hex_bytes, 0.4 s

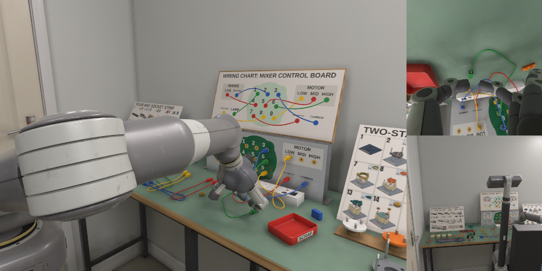R 132 370 741, 33 84 43, -61 -16 78, 16, tips 0 -21 158, 30 119 162, 0 19 160, -30 125 157. Base. Camera 416, 0 22 98, 100 1 0

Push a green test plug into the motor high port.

7EB7EF81887D7B28B8E4A800800800800800800800800800800800800800800800
